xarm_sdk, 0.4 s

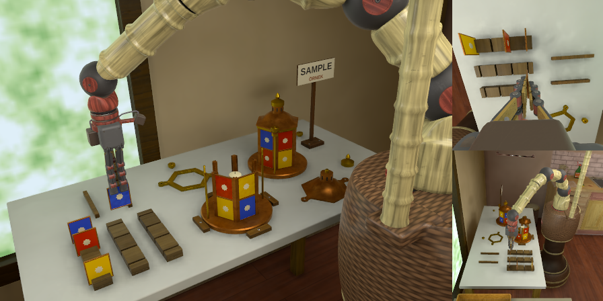R 541 527 916, 1 0 -100, 100 -4 1, 3. Base. Camera -402 743 1444, 78 -45 -43, -52 -86 -5
arm.set_servo_cartesian([541.0, 527.4, 915.5, 179.4, -0.3, 87.5])
arm.set_gripper_position(16)
base.move(0.0, 0.0, 0.0)

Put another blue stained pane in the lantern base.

arm.set_servo_cartesian([512.4, 459.0, 984.2, 179.4, 0.0, 99.3])
arm.set_gripper_position(0)
